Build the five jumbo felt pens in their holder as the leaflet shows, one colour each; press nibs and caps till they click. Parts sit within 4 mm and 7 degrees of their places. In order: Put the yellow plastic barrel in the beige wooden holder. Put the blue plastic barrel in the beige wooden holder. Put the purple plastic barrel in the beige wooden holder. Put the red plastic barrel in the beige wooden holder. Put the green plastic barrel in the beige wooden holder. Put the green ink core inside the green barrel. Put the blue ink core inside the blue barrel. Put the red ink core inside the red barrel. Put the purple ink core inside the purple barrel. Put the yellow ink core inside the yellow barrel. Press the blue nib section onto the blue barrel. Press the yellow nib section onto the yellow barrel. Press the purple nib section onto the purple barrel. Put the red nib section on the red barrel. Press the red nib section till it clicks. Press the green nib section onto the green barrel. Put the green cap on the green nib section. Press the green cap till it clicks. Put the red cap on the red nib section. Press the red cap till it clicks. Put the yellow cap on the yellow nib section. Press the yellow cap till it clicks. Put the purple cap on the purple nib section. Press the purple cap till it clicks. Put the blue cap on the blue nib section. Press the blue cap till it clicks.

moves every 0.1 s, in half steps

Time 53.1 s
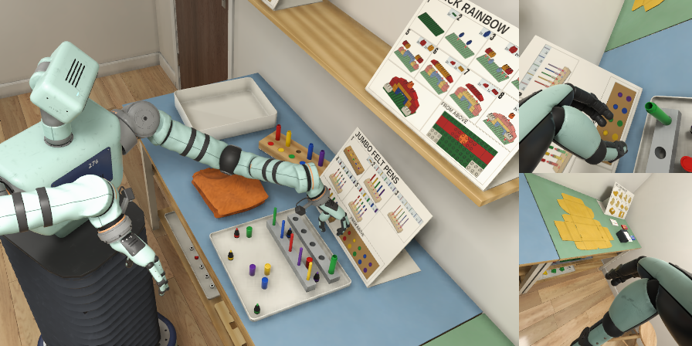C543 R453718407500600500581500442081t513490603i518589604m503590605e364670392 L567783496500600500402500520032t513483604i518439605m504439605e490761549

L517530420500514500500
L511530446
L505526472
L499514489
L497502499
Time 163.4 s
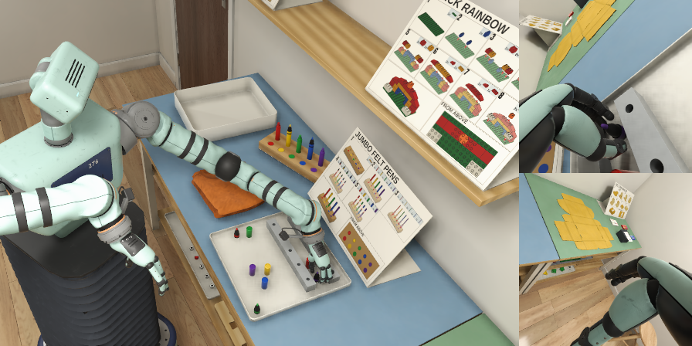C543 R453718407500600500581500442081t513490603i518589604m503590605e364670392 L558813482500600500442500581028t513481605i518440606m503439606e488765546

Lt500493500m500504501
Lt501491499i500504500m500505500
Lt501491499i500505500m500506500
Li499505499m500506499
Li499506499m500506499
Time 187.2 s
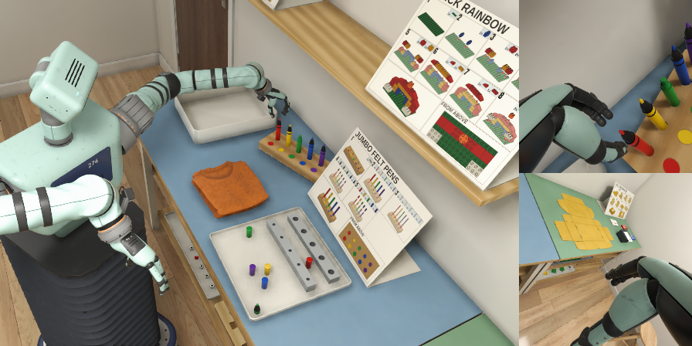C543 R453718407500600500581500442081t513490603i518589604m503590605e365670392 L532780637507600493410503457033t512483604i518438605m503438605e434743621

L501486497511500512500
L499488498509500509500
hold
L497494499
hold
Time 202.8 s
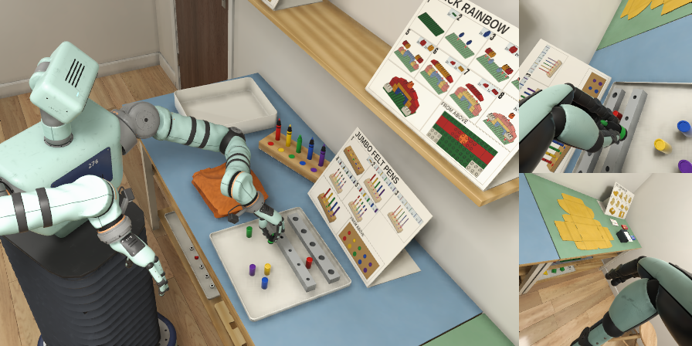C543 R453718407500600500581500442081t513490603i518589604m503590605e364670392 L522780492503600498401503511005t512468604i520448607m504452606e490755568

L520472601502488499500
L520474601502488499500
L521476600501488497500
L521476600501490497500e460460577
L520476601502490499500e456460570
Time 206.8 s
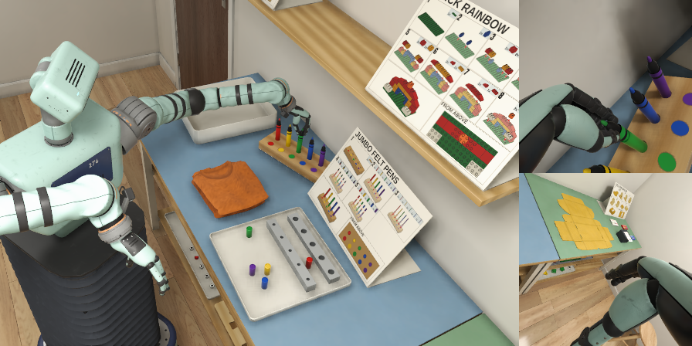C543 R453718407500600500581500442081t513490603i518589604m503590605e365670392 L552787620504599488407500464005t512467604i520448607m504452606e455752611

L489502492520500482500
L488502491521500479500
L492500493514500488500
hold
hold
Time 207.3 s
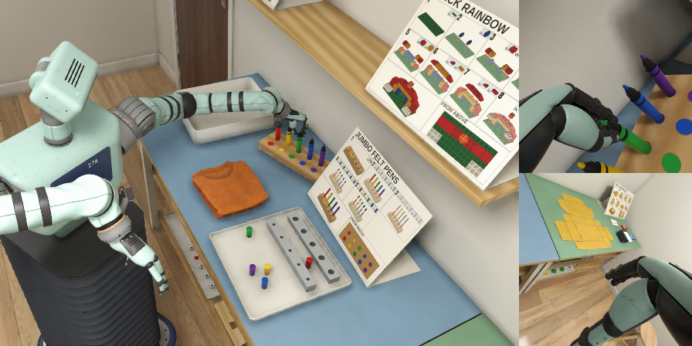C543 R453718407500600500581500442081t513490603i518589604m503590605e365670392 L550788619516599502408516465005t512467604i520448607m504452606e448756612

hold
hold
hold
L495494498
hold
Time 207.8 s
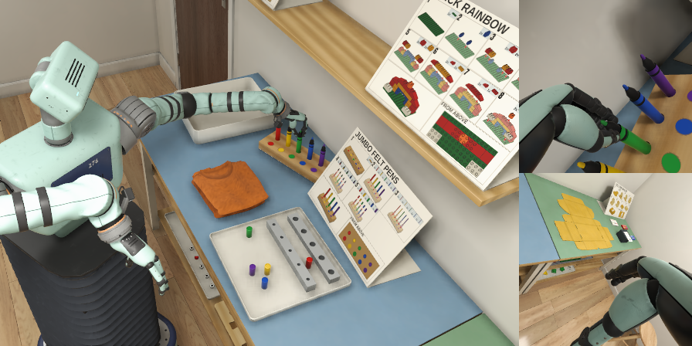C543 R453718407500600500581500442081t513490603i518589604m503590605e365670392 L550788619516599502408515465005t512467604i520448607m504452606e448756612

hold
L497496499
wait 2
L497500499
L497506499
L497510499
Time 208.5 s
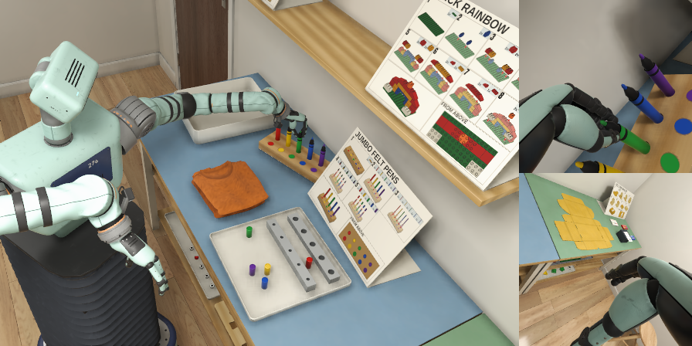C543 R453718407500600500581500442081t513490603i518589604m503590605e365670392 L550789619516599502408516465005t512467604i520448607m504452606e448757612

L496512500t499499500m500504498
L497516502500500500500m500504499
L498518501t499498500
Lt500495499i499504499m500503500
Lt501491499i499505499
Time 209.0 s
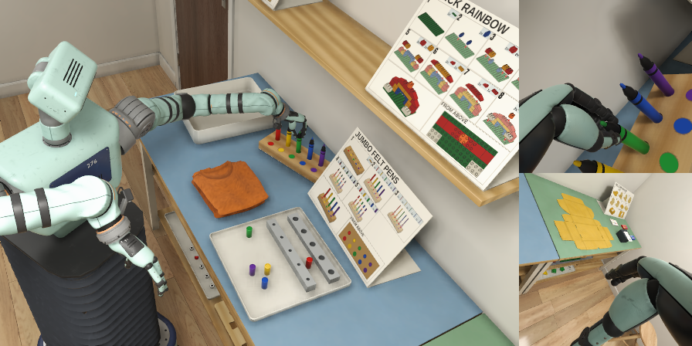C543 R453718407500600500581500442081t513490603i518589604m503590605e365670392 L550789619517598502408517465006t511470605i519449607m503453605e448757611

L499508503t501489497m500502500
L499498503
L499492503
L498484501t499500499
L496484500t499501499
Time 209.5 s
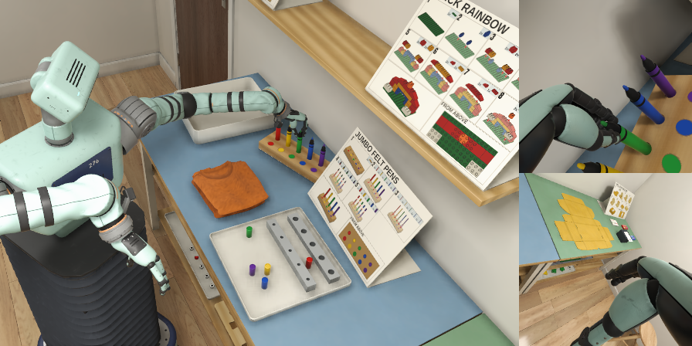C543 R454718408500600500581500442081t513490603i518589604m503590605e365670392 L551788619516599502408516465007t511470605i519449607m503452606e448756612

Lt499501499
Lt500497498
Lt501492498i500502500
Lt502487497
hold
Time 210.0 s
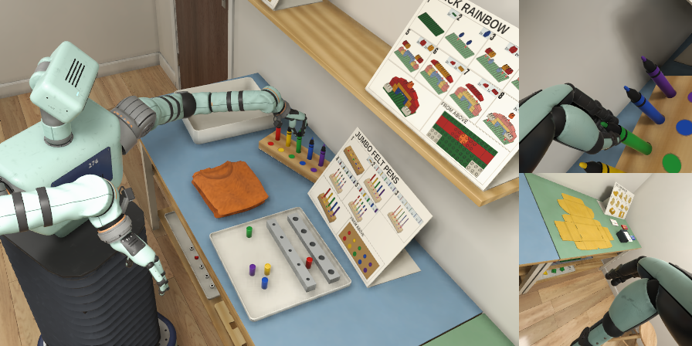C543 R453718407500600500581500442081t513490603i518589604m503590605e365670392 L550787619516599502408516465006t511469604i520449608m503452606e448756612

hold
L497496499t501497500
Lt501495499
Lt502493498
L500496500t502490497
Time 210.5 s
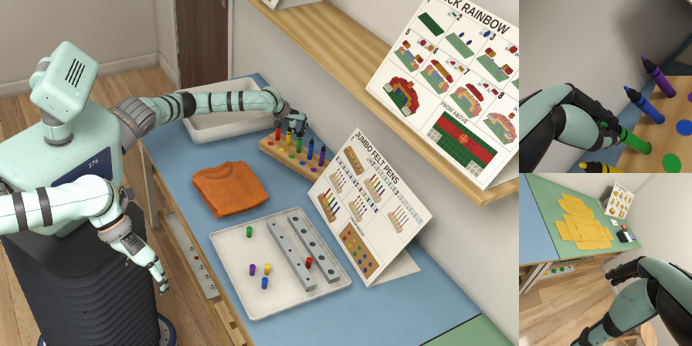C543 R453718407500600500581500442081t513490603i518589604m503590605e365670392 L550788619516599502408516465006t511469605i520449608m503452606e448756612

Lt502490497m500502500
Lt502489497
L496496500
hold
hold
hold
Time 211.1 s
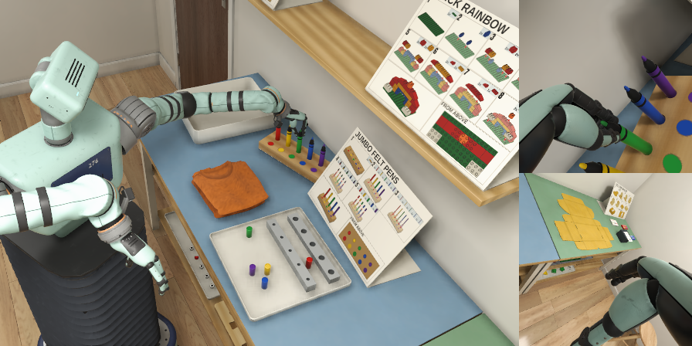C543 R453718407500600500581500442081t513490603i518589604m503590605e365670392 L550788619516599502408516465005t511468605i520448608m503451607e448756612

L497500499t500499500i500503500m500502500
L497504499t500500499i500501500m500501500
L497504499t500501500i500499500m500499500
Li500497500m500498499
Lt500501500i500496500m500497500
L497492499t500502500i500495500m500496500
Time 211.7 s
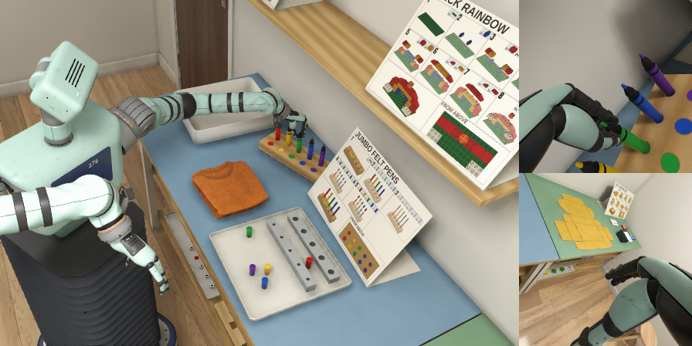C543 R453718407500600500581500442081t513490603i518589604m503590605e365670392 L550789619516599502408516465009t511471605i520448608m503450607e448757612

L497478499t501506499i499494498m500494499
L497462499t502512499i499486497m500490499
L492442490500502500500i499490497m501490499
L486430476i499493499m501493500
L474462446501504502500i499499500m500497500
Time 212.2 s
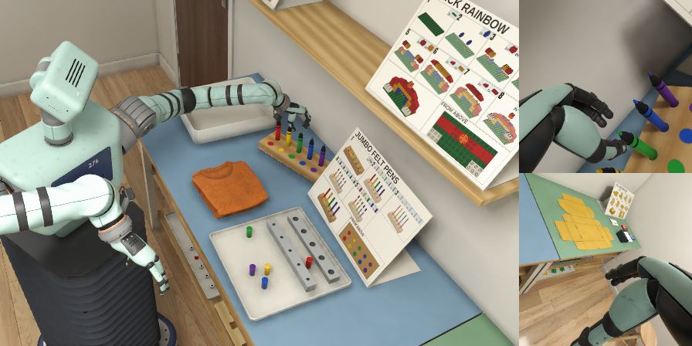C543 R453718407500600500581500442081t513490603i518589604m503590605e365670392 L549778617516599502407516466032t513482604i518437605m503438606e447752614

L462500418499508503500t500501500i499501500
L456518408500512504500
L458522407499514507500i500501500
L458522407499514507500
L457522405498514505500e493520492
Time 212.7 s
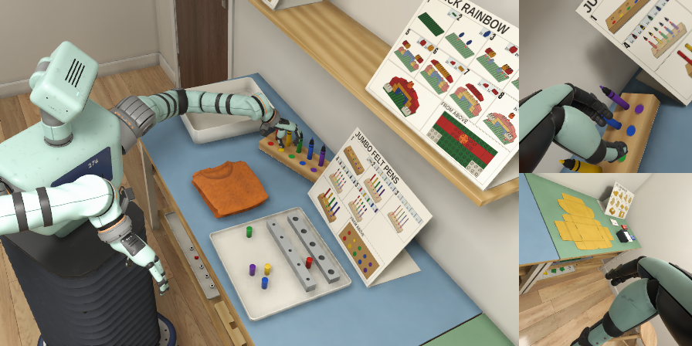C543 R453718407500600500581500442081t513490603i518589604m503590605e365670392 L539781595513599501404513474033t513483604i518438605m503438606e443755615

L457522405498514505500
L455522406499514507500m500501500
L455522406499514507500
L457522405498514505500
L457522405498514505500
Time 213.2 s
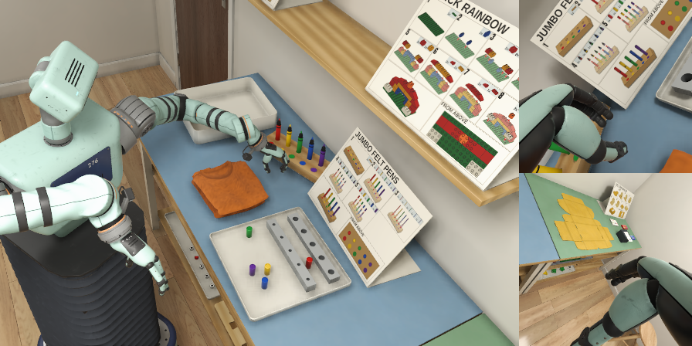C543 R453718407500600500581500442081t513490603i518589604m503590605e365670392 L526789566508600500401508488032t513483604i518438605m503439606e444759612

L456520403499516507500
L457520405499516507500
L457522405498514505500
L457524405500512504500
L458524407500510504500
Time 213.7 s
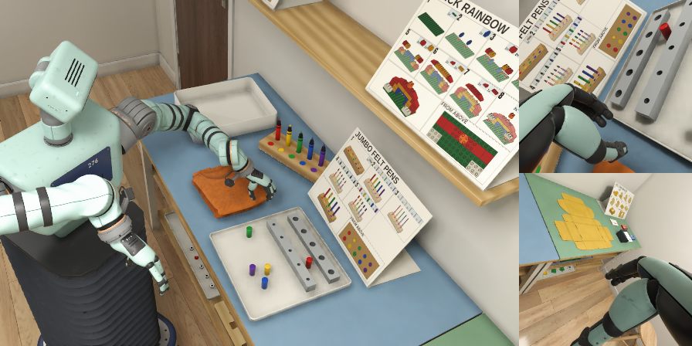C543 R453718407500600500581500442081t513490603i518589604m503590605e365670392 L516795543503600500400503500032t513483604i518438605m503439606e453766604

L460524415497510504500
L465526425497510504500
L475526447499508503500
L484524472
L491514489
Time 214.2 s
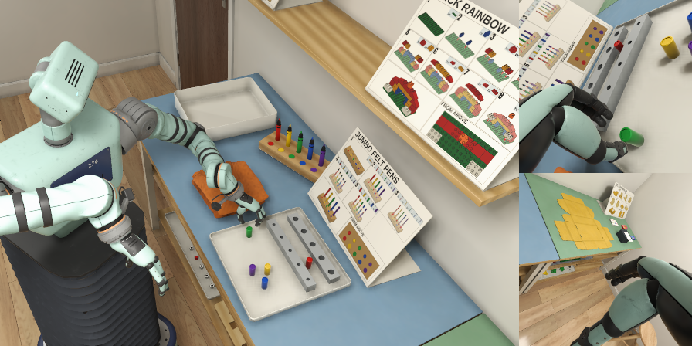C543 R453718407500600500581500442081t513490603i518589604m503590605e365670392 L507804523501600500400501508032t513483604i518438605m503439606e456775593

hold
hold
hold
L499508503
L500520504
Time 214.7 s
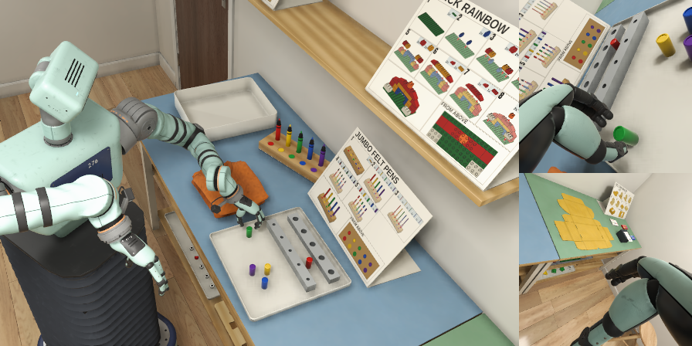C543 R453718407500600500581500442081t513490603i518589604m503590605e365670392 L507806523500600500400500508032t513483604i518438605m503439606e456775593

L500522504
L499520503
L498512501
hold
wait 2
Lt500494501i501503501m500503501
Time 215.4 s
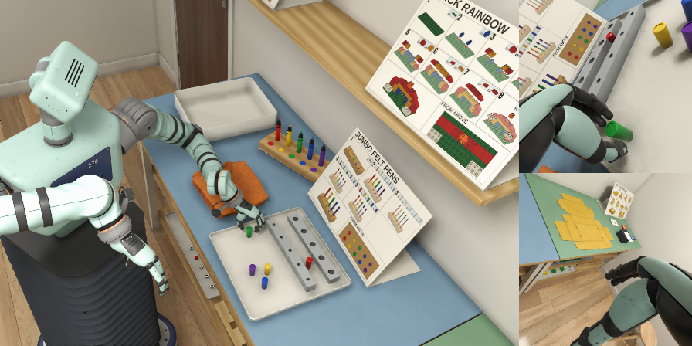C543 R453718407500600500581500442081t513490603i518589604m503590605e365670392 L507810523500600500400500508032t513483604i518438605m503439606e454776594

hold
Lt500494501m500503501
Lt501492500i500503501m500503501
Lt501492499i500503500m500503500
Lt501494499i500503500m500504500
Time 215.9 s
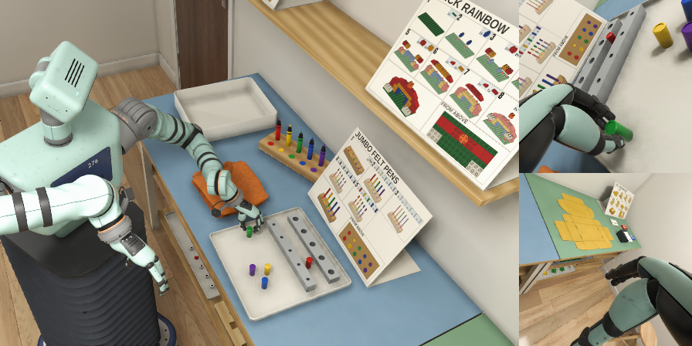C543 R453718407500600500581500442081t513490603i518589604m503590605e365670392 L507810523500600500400500508018t513474605i519442607m503443607e454776594

Li500504500m500505500
Lt500497499m500505499
Lt500496499m500505499
Lt500495499i499504500m500505499
Lt500494498i499505499m501505498
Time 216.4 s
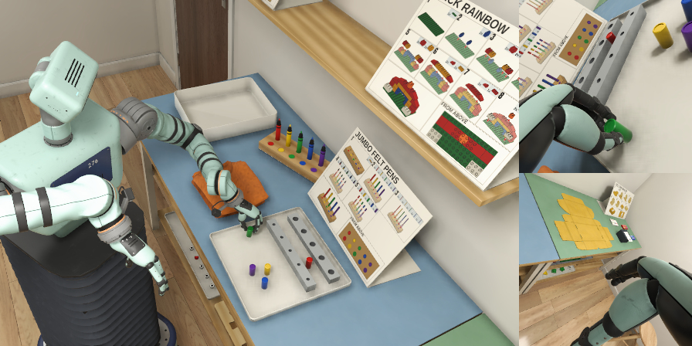C543 R453718407500600500581500442081t513490603i518589604m503590605e365670392 L507810523500600500400500508013t514471605i519444607m503449607e454776594

Lt499494498m501505498
L497494499t499493498i500504499
L497480499
L498464501
L498458501
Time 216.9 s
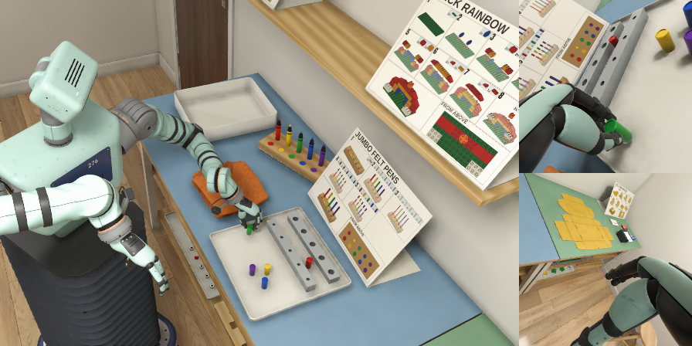C543 R453718407500600500581500442081t513490603i518589604m503590605e365670392 L507808523500600500400500508012t513472605i519445607m504450606e455775594

L498462501
L497476499
hold
L498496501
hold
L499496503
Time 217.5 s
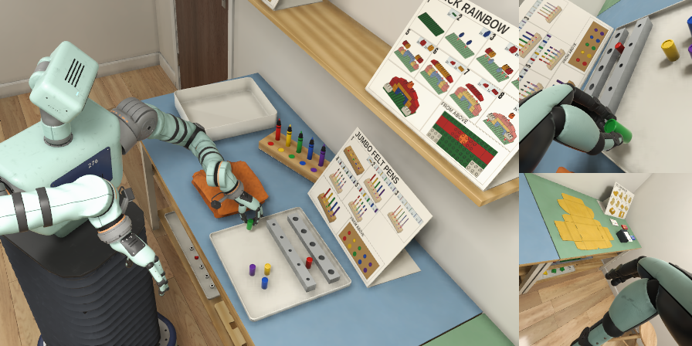C543 R453718407500600500581500442081t513490603i518589604m503590605e365670392 L507802523500600500400500508012t513472605i519445607m504450606e457775593

L503488510500498500500
L509480525500496500500
L518474549499494498500
L527466570500490496500
L534462582500490496500
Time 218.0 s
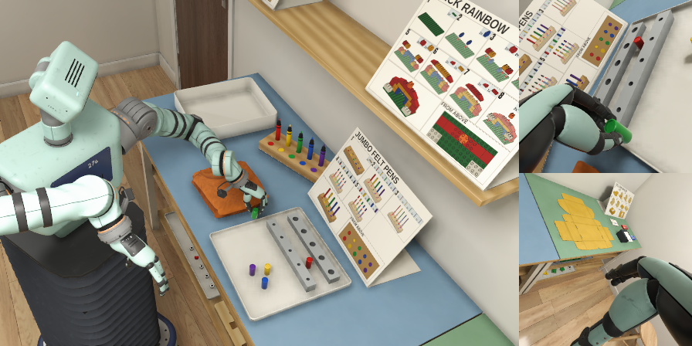C543 R453718407500600500581500442081t513490603i518589604m503590605e365670392 L512796533502600499400502503012t513472605i519445607m504450606e455769600

L538460589500490496500
L538462593500490496500
L538464593500490496500
L538466593501486493500
L538468593501484493500
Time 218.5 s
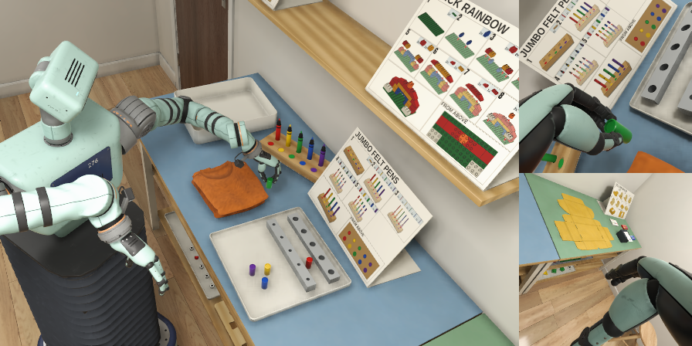C543 R453718407500600500581500442081t513490603i518589604m503590605e365670392 L523786559506600498400506493012t513472605i519445607m504450606e446759611

L538470593501484493500
L538470593501486493500
L538470593500488496500
L539470595500486496500
L538472593501486493500
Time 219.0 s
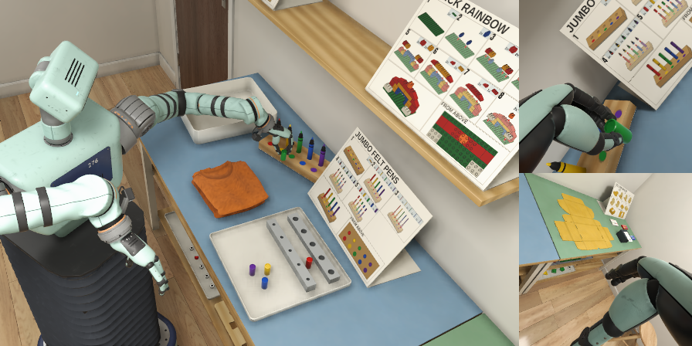C543 R453718407500600500581500442081t513490603i518589604m503590605e365670392 L534779583510599498402509481012t513472605i519445607m504450606e443755614

L540470592501488493500
L540470592502488495500
L537472592502486495500
L534476582501486493500
L530482570501488493500
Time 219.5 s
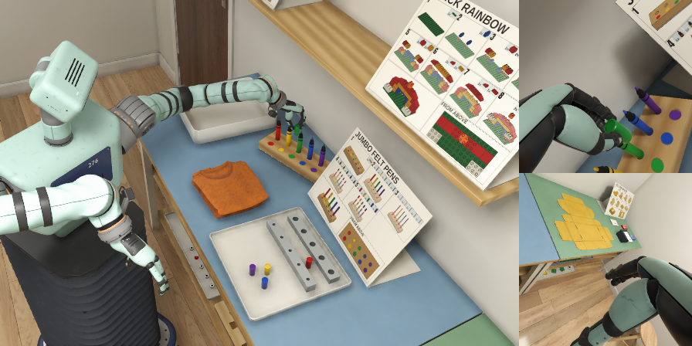C543 R453718407500600500581500442081t513490603i518589604m503590605e365670392 L546772611516599499406515468012t513472605i519445607m504450606e447751615

L519498551
L510510531502496499500
L505508513
hold
hold
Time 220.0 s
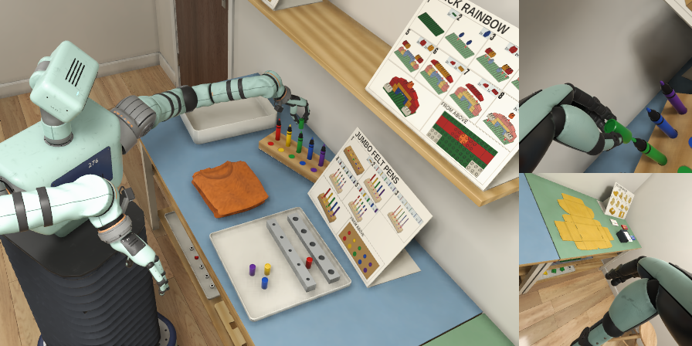C543 R453718407500600500581500442081t513490603i518589604m503590605e365670392 L550773619517599500408516465012t513472605i519445607m504450606e449751614

hold
hold
hold
L500506500
L503516501
L500520500
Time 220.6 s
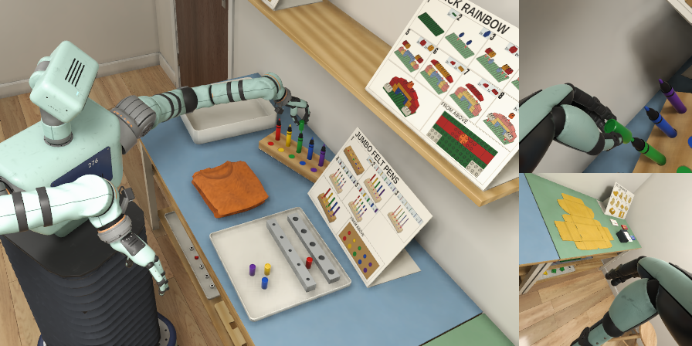C543 R453718407500600500581500442081t513490603i518589604m503590605e365670392 L551775619517599500408516465012t513472605i519445607m504450606e449752613

L497520499
L497520499
L497520499
L498518501
L498514501
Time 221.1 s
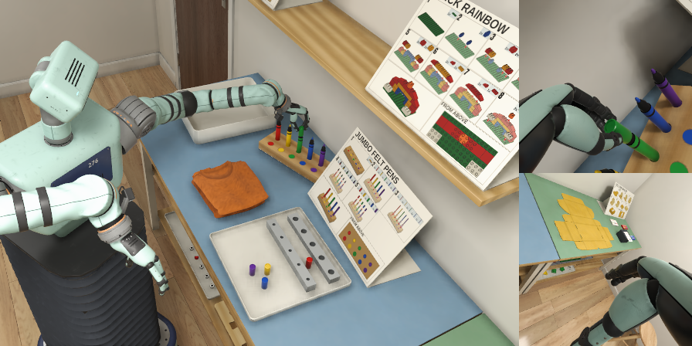C543 R453718407500600500581500442081t513490603i518589604m503590605e365670392 L551782619517599500408516465012t513472605i519445607m504450606e449755612

hold
hold
hold
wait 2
L495496498
hold
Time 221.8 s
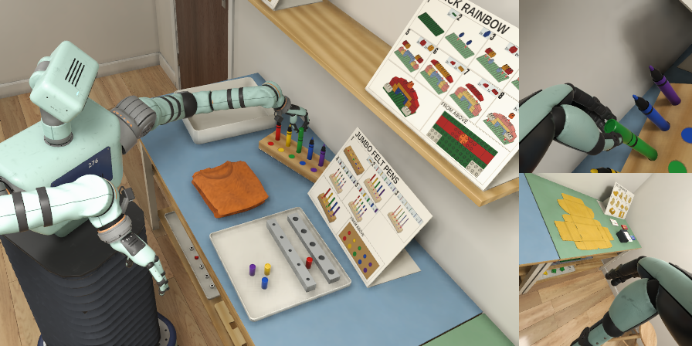C543 R453718407500600500581500442081t513490603i518589604m503590605e365670392 L551783619517599500408516465012t513472605i519445607m504450606e448756612

hold
hold
Lt499499500i500502500m500502499
Lt501500500i500501500m500501500
Lt500501500i500499500m500499500
Lt500501500i500498500m500498500
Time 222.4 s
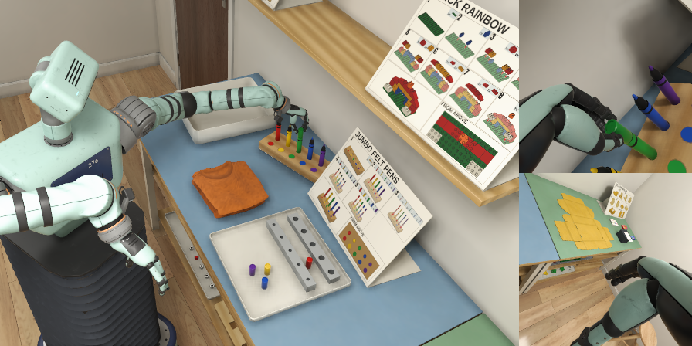C543 R453718407500600500581500442081t513490603i518589604m503590605e365670392 L550783619517599500408516465014t513473605i519444607m504450606e448756612

Lt500502500i500497500m500497500
Lt500502500i500497500m500497500
Lt500506499i499495498m500493499
Lt500504499i499498498m500495499
Li499500498
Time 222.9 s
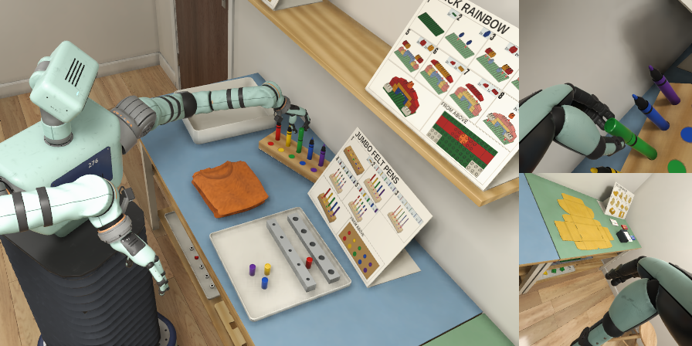C543 R453718407500600500581500442081t513490603i518589604m503590605e365670392 L550783619517599500408516465022t513477605i518440606m503444606e448756612

hold
Li500502500
hold
L500492500499500503500
L502488499499500507500
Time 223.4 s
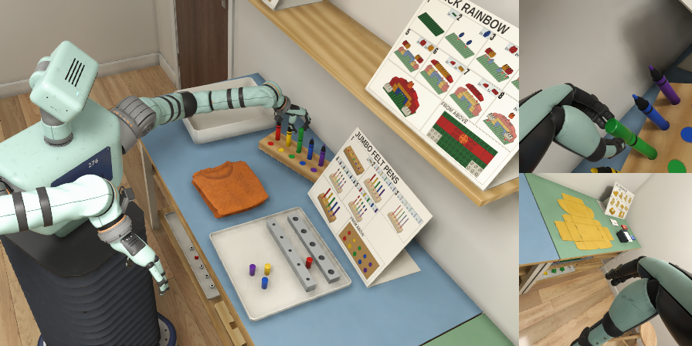C543 R453718407500600500581500442081t513490603i518589604m503590605e365670392 L551783619516599500408515465024t513479604i518442605m503442605e449755612

L503484501500500512500
L505480502501500518500
L505478502501500518500
L504482500501500513500
L500486500500500509500
